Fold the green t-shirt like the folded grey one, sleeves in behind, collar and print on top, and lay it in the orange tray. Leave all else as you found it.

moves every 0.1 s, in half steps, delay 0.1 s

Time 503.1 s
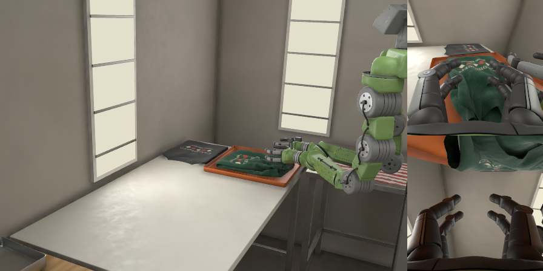C516 R605664778428512569431504428051t519467647i518534646m482533646r482467647e716654696 L591664747433510573573496568051t519534646i518466647m482466646r482534646e654652628

R535490485498508490500 L530492474495500491500
R535488485497508488500 L528488473494500489500
R533486485497510488500 L528486473494500489500
R529482489495510487500 L523482473495500487500
R525480494494508484500 L520480476493498486500
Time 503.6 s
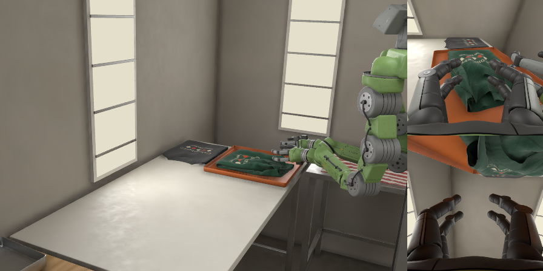C516 R614662775436521574426509433050t519467647i518533646m482533646r482467647e722651693 L598662741434520573573492568051t519533647i518467647m482467646r482534646e657652621

R520476496493506481500 L516478479490496482500
R515474496492504479500 L513474482489496480500
R512470497489502477500 L512468483489496477500
R512466499489502475500 L509466484487496476500
R509464500491502476500 L508466488486496478500e494492523
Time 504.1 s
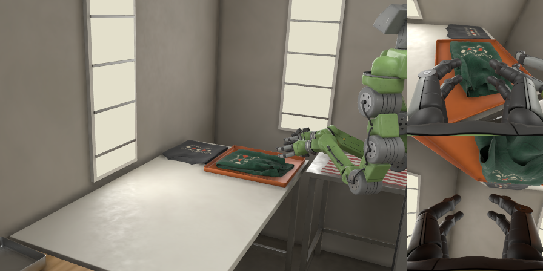C516 R619656774444538574426518435050t519467647i518533646m482533646r482467647e722651695 L602656736437537568569486571051t519533647i518467647m482467646r482534646e657649619

R506466501490502478500 L503466493488496479500
R503470503487500476500 L500468496486494478500
R499472506485498475500 L497470497482492476500
R497472507484496477500 L495470497481492478500
R497472507483496479500 L494472499481492478500
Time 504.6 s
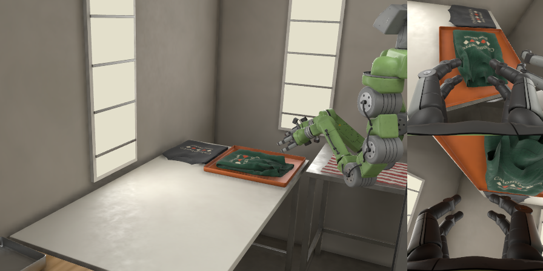C516 R620648775453556568431526432050t519467647i518533646m482533646r482467647e710651700 L602649734444558559562483577051t519533647i518467647m482467646r482534646e655645628

R494474508485496480500 L493472501482492481500
R491476509487496481500 L492472503484494482500
R491478509488496483500 L493474501486494483500
R490480507487496485500 L491476500487494485500
R491482505489496486500 L490480502487494485500
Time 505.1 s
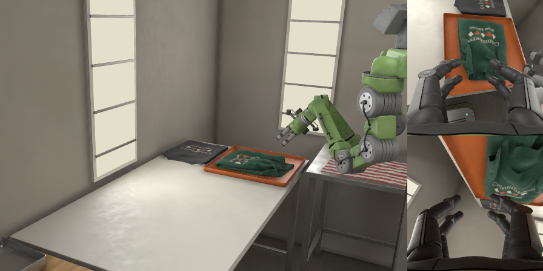C516 R618642778461571559439528426050t519467647i518533646m482533646r482467647e694647709 L600643734452574546554484582051t519533647i518467647m482467646r482534646e650637642

R493482506492498488500 L490484502490496489500
R497488503494498493500 L496488500494498493500
hold
R502498496500500500500
hold
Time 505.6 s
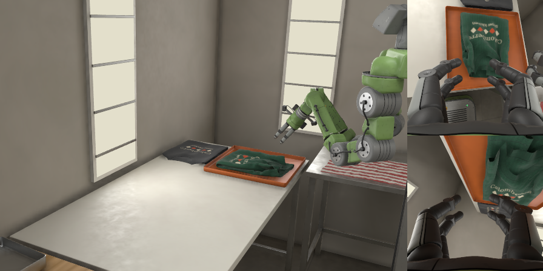C516 R616640779465577553442528423050t519467647i518533646m482533646r482467647e686643714 L599640735456580540551486585051t519533647i518467647m482467646r482534646e647631648

R501500498t500503500i500498500m500498500r500503500 L501500498500500500500
R498508499497500497500t500505500i500495500m500495500r500505500 L497508501497500497500
R496516500494500495500 L492514503497500492500
R492522503490500493500t500503499i500496499m500496499r500505499 L488520503496500489500
R492526503486500492500t500513496i500483495m500483495r500518495 L486522502494500489500
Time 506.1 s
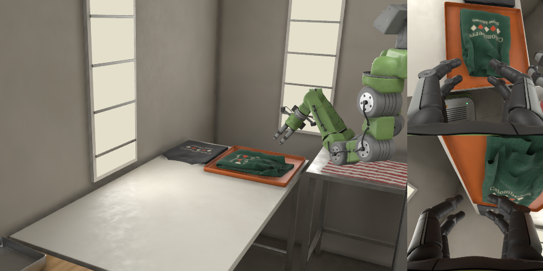C516 R616643779468579551443527422042t519471647i518530646m482529646r482471647e685643715 L598642736459583539551485585051t519533647i518467647m482467646r482534646e646631649

R492528503487500490500t500501500i500499500m500499500r500500501 L485526504493500486500
R492532503485500489500t500497501m500503501r500496501 L485528504494500484500
R491534505483498488500t500493502 L484530506492500483500
R491536505483500488500m500504501 L481532507492500483500
R489538504483500488500 L481534507492500483500
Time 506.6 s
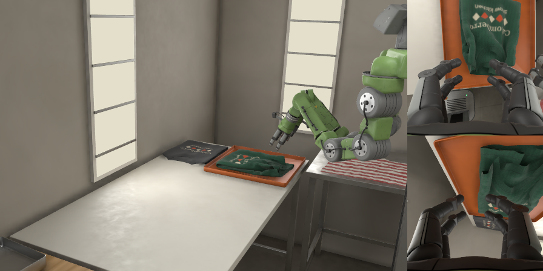C516 R613651780476589540446521419039t519472646i518527646m482527646r482473646e681641719 L594650737471590533549484586051t519533647i518467647m482467646r482534646e641629653

R489540506482500487500 L480534506492500483500
R489538506482500487500 L480532506491500481500
R491536505483500488500 L481532507491500481500
R491536505483498488500 L482532505492500483500
R492534503483498490500 L482530505493500486500
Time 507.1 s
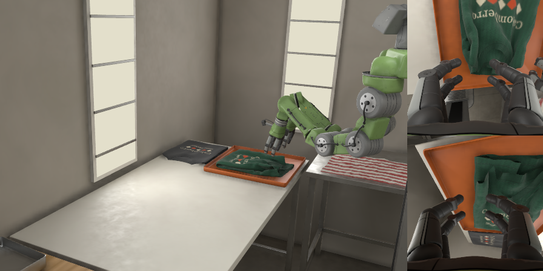C516 R611663782487596525448514416039t519472646i518528646m482528646r482472646e674638724 L589660740487596525546483587051t519533647i518467647m482467646r482534646e634625660

R492530503486500492500 L485526504495500487500
R492526503488500492500 L487524505495500487500
R493522501490500493500 L489520504496500489500
R496518500492500494500 L490516502497500492500
R498510499495500496500 L495510497498500495500
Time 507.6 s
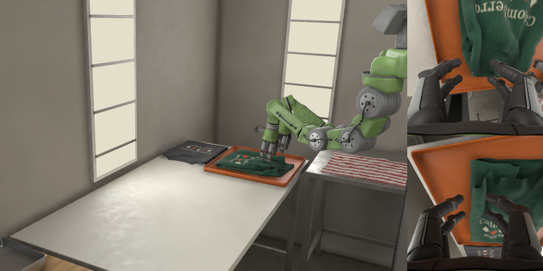C516 R609671783495599513449508414039t519472646i518528646m482528646r482472646e669635730 L585667741498598520544483588051t519533647i518467647m482467646r482534646e627621665

hold
hold
hold
hold
hold
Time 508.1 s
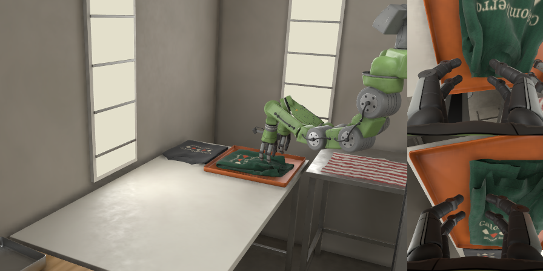C516 R608671783496599511449508414039t519472646i518528646m482528646r482472646e668635730 L585668741500598519543483588051t519533647i518467647m482467646r482534646e626620665

R499500497
L501498498
hold
hold
R499504497t500497500i500503500m500503500r500497500 L501504498
R498512499498500499500t500495500i500505500m500505500r500495500 L500510500
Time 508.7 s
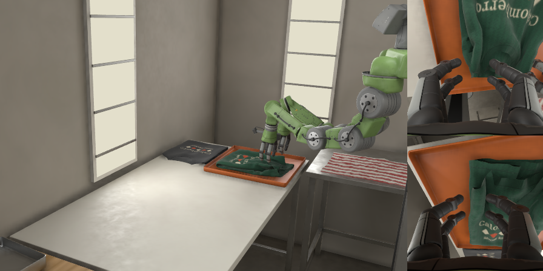C516 R608672783496599511449508414040t519472646i518528646m482528646r482472646e668635730 L585668742500598519543483588051t519533647i518467647m482467646r482534646e626620665

R496518498 L499518502
R496522498497500501500 L501522503498500499500
R496524498497500501500 L501524503499500497500
R497526501496500498500 L500522504
R496526500 L498524504
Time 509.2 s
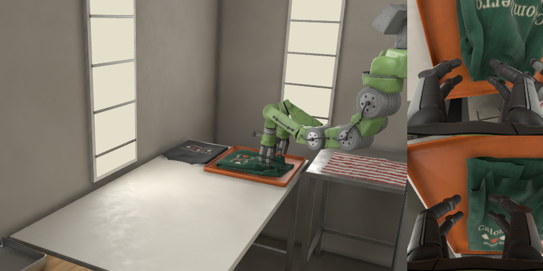C516 R607678783497600509449506414049t519467646i518532646m482532646r482467646e668636731 L584673743501598519543483589051t519533647i518467647m482467646r482534646e626621666

R496526500497500501500 L498526504
R496524498497500501500 L498522504501500498500
R498522499 L501522503499500497500
R498518499498500499500 L502518501
R498514499 L500514500
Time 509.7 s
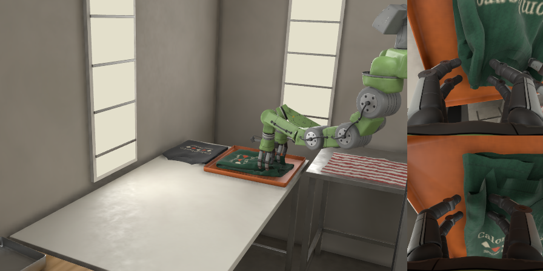C516 R606685784497600506449504414049t519467646i518532646m482533646r482467646e667637732 L584680745503598518543483589051t519533647i518467647m482467646r482534646e624621668

R498506499
L501500498
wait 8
Rt500501500i500499500m500499500r500501500 Lt500498500i500502500m500501500r500499500
Rt500505500i500496500m500495500r500505500 Lt500495500i500505500m500505500r500495500
hold
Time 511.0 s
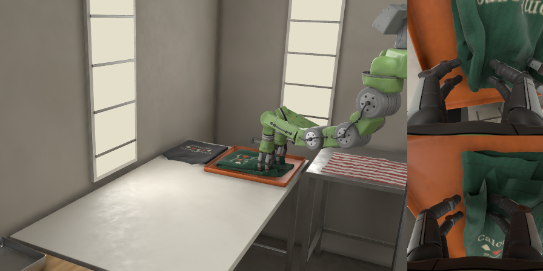C516 R605686784498600506449504414049t519467646i518532646m482533646r482467646e666637732 L584682745502598518543483589050t519533647i518467647m482467646r482534646e624621668

Rt500505500i500496500r500505500 L500498496t500495500i500505500m500505500r500495500
Rt500505500i500496500m500496500r500505500 Lt500495500i500505500m500505500r500495500
Rt500505500i500496500m500496500r500505500 Lt500495500i500505500m500505500r500495500
Rt500505500i500496500m500496500r500505500 Lt500495500i500505500m500505500r500495500
R503498499t500505500i500496500m500496500r500505500 Lt500495500i500505500m500505500r500495500
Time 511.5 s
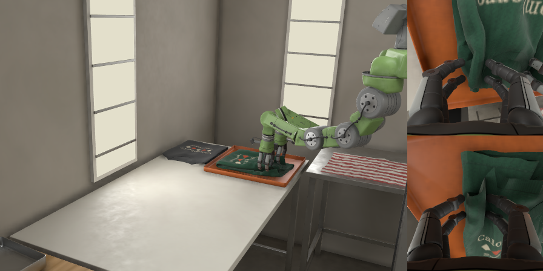C516 R605686784498600506449504414035t519475647i518527646m482526646r482474646e666637732 L584682745502598518543483589035t519525647i518474647m482474646r482526646e624621668

Rt500505500i500496500m500496500r500505500 Lt500495500i500505500m500505500r500495500
Rt500505500i500496500m500496500r500505500 Lt500495500i500505500m500505500r500495500
Rt500505500i500496500m500496500r500505500 Lt500495500i500505500m500505500r500495500
Rt500505500i500496500m500496500r500505500 Lt500495500i500505500m500505500r500495500
Rt500505500i500496500m500496500r500505500 Lt500495500i500505500m500505500r500495500
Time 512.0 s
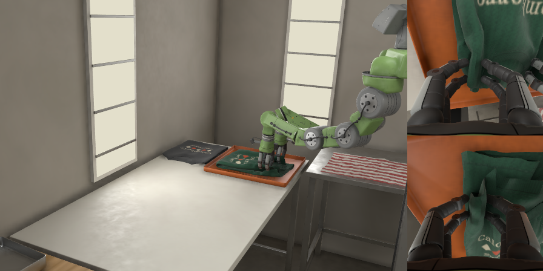C516 R606686784498600506449504414022t519483646i518521646m482521646r482481646e666637732 L584682745502598518543483589020t519517647i518481647m482481646r482519646e624621668

Rt500505500i500496500m500496500r500505500 Lt500495500i500505500m500505500r500495500
Rt500505500i500496500m500496500r500505500 Lt500495500i500505500m500505500r500495500
Rt500505500i500496500m500495500r500505500 Lt500495500i500505500m500505500r500495500
Rt500505500i500496500r500505500 Lt500495500i500505500m500505500r500495500
Rt500505500i500496500m500495500r500505500 Lt500495500i500505500m500505500r500495500
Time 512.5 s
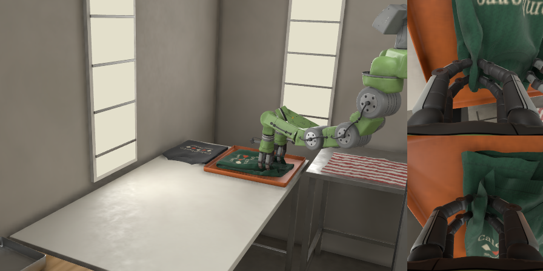C516 R605686784498600506449504414009t519491646i518516646m482515646r482488647e666637732 L584682745502598518543483589006t519510647i518488647m482488647r482512647e624621668

Rt500505500i500496500m500495500r500505500 Lt500495500i500506500m500505500r500495500
Rt500505500i500496500m500495500r500505500 Lt500494499i500507499m500505500r500495500
Rt500505500i500495500m500495500r500506500 Lt500493499i500509499m500506500r500494500
Rt500505499m500494499r500507499 Lt500497499i500504498m500507499r500493499
Ri500493499m500493499r500507499 Lm500509498r500491498
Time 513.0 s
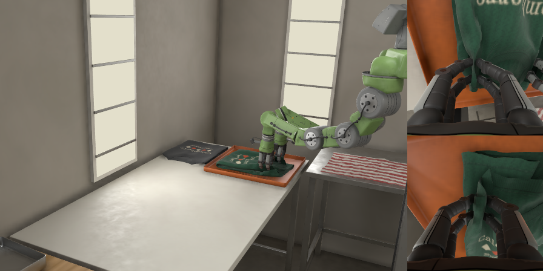C516 R606686784498600506449504414002t519495648i518514647m482511647r482493648e666637732 L584682745502598518543483589002t519507648i518489649m482491648r482509648e624621668

Rt500503499i500497499m500492499r500504499 Lt500485493i500521490m500518491r500482491
Rt500514493i500482492m500482491r500519490 Lt500473484i500538477m500535477r500465477
Rt500526484i500465479m500465478r500536476 Lt500464475i500550462m500547461r500453461
Rt500536474i500452464m500453462r500548459 Lt500464474i500550460m500548460r500452460
Rt500536474i500452464m500452462
Rt500535474
R501496498
R503496499 L500498496
hold
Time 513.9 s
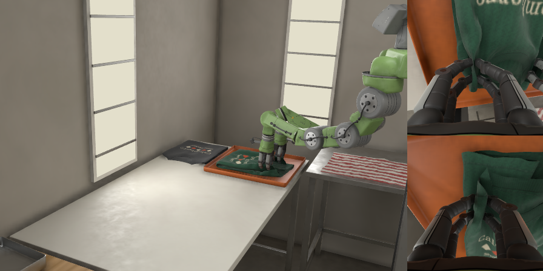C516 R605686784497600506449504414000t519497647i518513647m482510648r482494648e666637732 L584682745502598518543483589000t519506648i518490648m482492648r482508648e624621668

R503498499 L500498496
L500498496
R502498501
L500498496
hold
R503496499 L501498494
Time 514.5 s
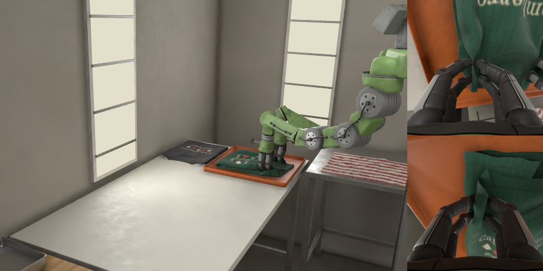C516 R606686785498600506449504414000t519497647i518513647m482510648r482494648e666637733 L583682744502598518543483589000t519506648i518490648m482492648r482508648e624621668

hold
hold
hold
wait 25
R501490498 L502492496501500498500
R503480499497498501500 L503486495
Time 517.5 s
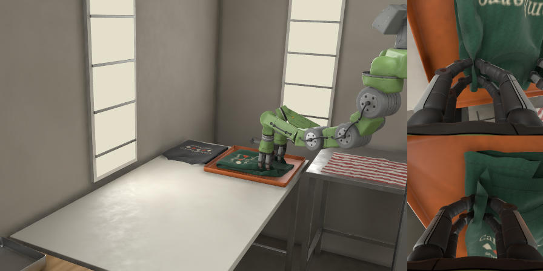C516 R606686785498600506449504414000t519497647i518513647m482510648r482494648e666637733 L583682744503598518543483589000t519506648i518490648m482492648r482508648e624622668

R505474498 L502480492503500497500
R505472498497500501500 L502478490503500497500
R508472497497500501500 L505476489503500497500
R510472498496500500500 L508480486504500495500
R511474496496500500500 L508480486504500495500
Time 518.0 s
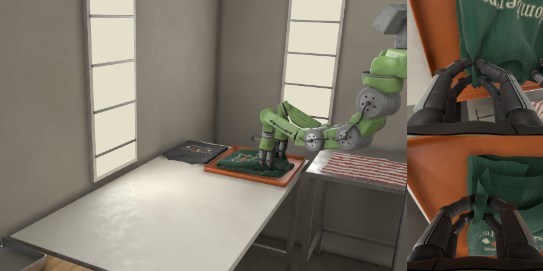C516 R607680785497600503450501413000t519497647i518513647m482510648r482494648e666635734 L584677742505598520543479588000t519506648i518490648m482492648r482508648e624622666

R513476495496500500500 L509484484503500495500
R517482492494500499500 L509484484503500495500
R519484493494500499500 L512488483503500495500
R519486491494500499500 L515490483503500495500
R522490490 L513492482
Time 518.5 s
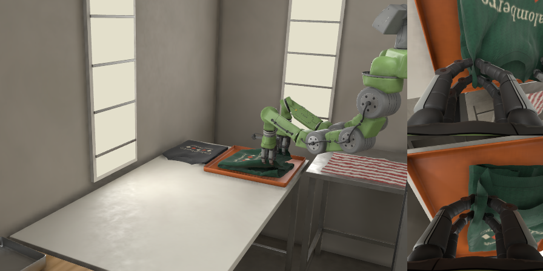C516 R611675784496600498450496413000t519497647i518513647m482511648r482494648e668633735 L587673739510597523542475587000t519506648i518490648m482492648r482508648e625623662

R519492491496500498500 L512494483502500496500
R517494492 L510494487503500497500
R511496496498500499500
hold
hold
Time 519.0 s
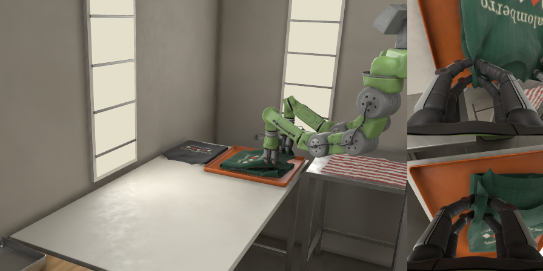C516 R615674782497600495450494414000t519497647i518513647m482511648r482494648e670633734 L589672736512596525541472587000t519506648i518490648m482492648r482508648e627626659

hold
L502498496
hold
hold
hold
R503504497 L504506500
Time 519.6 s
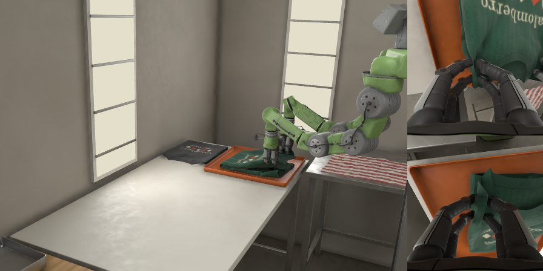C516 R615674782497600495450494414000t519497647i518513647m482511648r482494648e670633734 L589672736512596525541472587000t519506648i518490648m482492648r482508648e627626659

R506510496 L510512502
R507514494 L514516504
R510516493 L515518505
R510518493 L515522505
R510518493 L514522502
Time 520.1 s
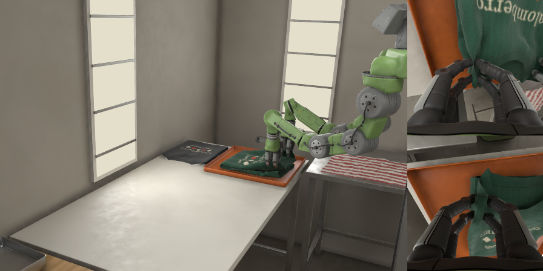C516 R616677782497600495450495414000t519497647i518513647m482511648r482494648e671635733 L592676738512596525541473587000t519506648i518490648m482492648r482508648e628627659

R509520495 L513522500
R509520495 L510522498
R508520493 L508524497
R508520493 L507526494
R508520493 L506522492
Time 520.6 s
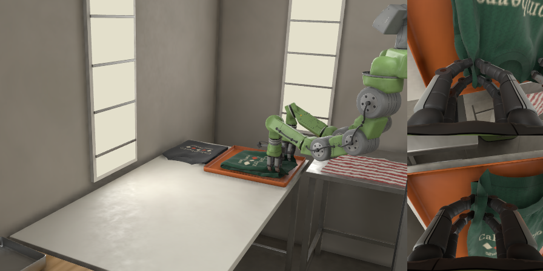C516 R618683781497600495450495414000t519497647i518513647m482511648r482494648e673638731 L594683738512596525541473587000t519506648i518490648m482492648r482508648e630629659

R507516494 L504516491
R506512496 L502512490
R504508495 L500508487
R503504495 L499504484
R502504496 L497502483
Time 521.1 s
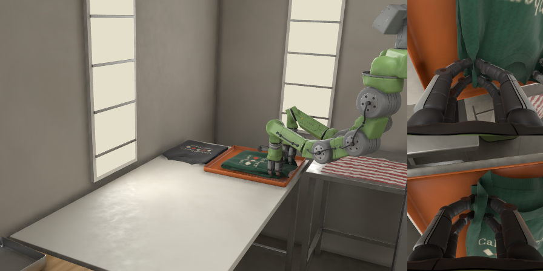C516 R619687780497600495450494414000t519497647i518513647m482511648r482494648e675640730 L595687736512596525541472587000t519506648i518490648m482492648r482508648e631632657

R502502496 L496502480
R502502496 L494502480
L493500481
L494500484
L497500488
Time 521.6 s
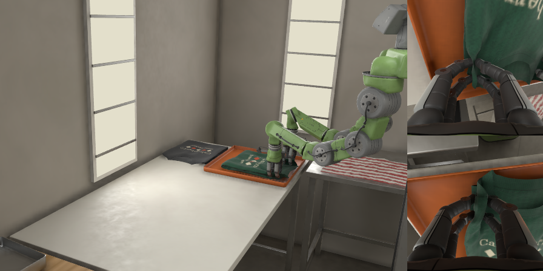C516 R619688780497600495450494414000t519497647i518513647m482511648r482494648e675640730 L593687732512596525541472587000t519506648i518490648m482492648r482508648e631633654

hold
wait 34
R501498498t500533476i500454466m500454464r500546462 Lt500466476i500549463m500546463r500454463
R501496498t500520486i500466480m500467479r500531478 L501498498t500478485i500535477m500532477r500467477
R503494499t500497496i500491494m500493494r500504494 Lt500499495i500509493m500507493r500493493
R503494499t500484499i500506499m500508499r500487499 L501496498t500511499i500493498m500491498r500509498
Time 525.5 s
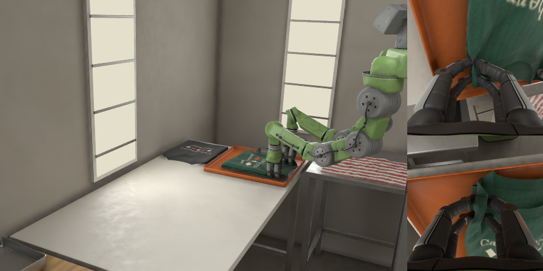C516 R619688780497600495450494414000t519497647i518513647m482511648r482494648e675640730 L593687731512596525541472587000t519506648i518490648m482492648r482508648e631633653

R503496499503500499500t500484500i500510500m500510499r500485499 Lt500511499i500490499m500489499r500511499
R501496498t500485501i500512502m500512501r500484501 L499496497498500499500t500511501i500488501m500488501r500511501
R501496498t500495500i500506501m500506500r500493500 L500496496497500501500t500505501i500494501m500493501r500506501
R501496503i500501500m500502500 L500496496t500500501i500499501m500498501r500501501
R506496507503500499500t500502499i500497499m500497499r500503499 L499496493497500501500t500495499i500507498m500507498r500493498
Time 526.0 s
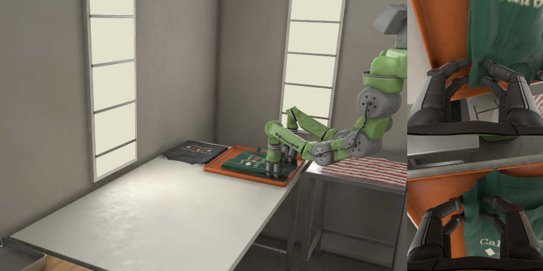C516 R620687780498600496450495414027t519478646i518521647m482521646r482478646e675640730 L593687731512596524541473587023t519520646i518481646m482481646r482519646e631633654

R508496512t500510497i500484495m500485495r500515495 L496496489497500501500t500488495i500518493m500519493r500482493
R509498515503500499500t500518493i500474489m500474489r500526489 L495496487497500503500t500483493i500524489m500525489r500476489
R510498518503500499500t500520491i500471485m500471486r500529486 L496498485497500503500t500491497i500513495m500513495r500487495
R510498518503500499500t500492503i500512504m500511504r500489504 L496496485497500503500t500497500i500503500m500505499r500494499
R510496518505500498500t500488505i500516505m500514505r500485506 L494496484497500503500t500499500i500500501m500502500r500497500
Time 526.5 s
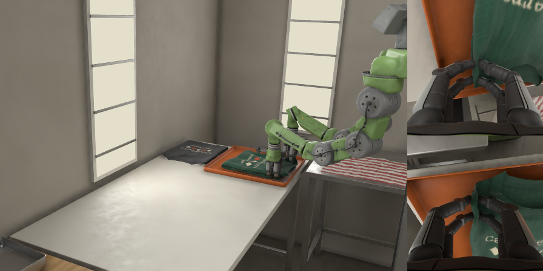C516 R621687784499600498450497414001t518490642i518507642m482509642r482492642e675640731 L592686729510597522541476588001t519511644i518494642m482492643r482509643e631633653

R511494518507500499500t500486505i500518505m500515505r500483506 L492494483497500503500t500499500i500498502m500500501r500498500
R510494518506500501500t500495502i500510503m500507502r500491503 L494492484497500503500i500497502m500500501r500499501
R510494518506500501500t500501500i500501500m500499500r500499500 L494492484496500505500t500501501i500497502m500499501r500500501
R508492517506500501500i500496499m500497499r500503499 L494490484i500497501m500499501r500500501
R507490514508500502500 L493488486498500504500i500498501r500501500
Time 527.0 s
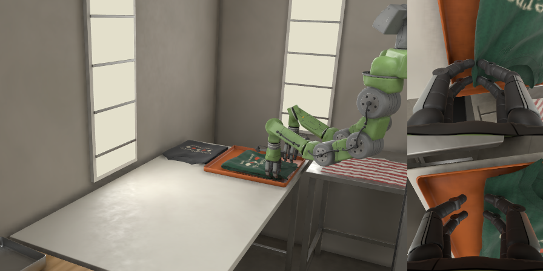C516 R623686789499600502450501414030t519478647i518525648m482523647r482477648e675639732 L590685725507598518542480589005t519512645i518491645m482490645r482510645e631633652

R504488511508500502500 L493486490497500505500
R502486505510500502500 L496484494498500508500m500499500
R498482499511502505500 L498478499502500510500i500499500
R495478496510502507500 L498472504504500511500t500501500
R493470497511500509500 L497468505506500511500
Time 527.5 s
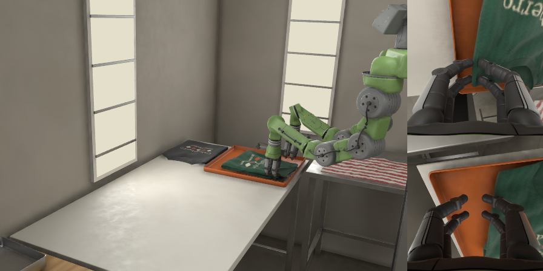C516 R624683792497599510449507414024t519480647i518520646m482520647r482479647e677640731 L588681724502598518543483589008t519513646i518489646m482489646r482512646e632632651

R489466495511500509500 L497462507506500511500t500501501i500499501r500500501
R487462494512500508500 L496460509506500511500
R487460494512502508500 L497456512506500511500t500505501i500494501m500494501r500506501
R485460493511502509500 L497456512506500511500
R485460493511500509500 L497456512508500512500
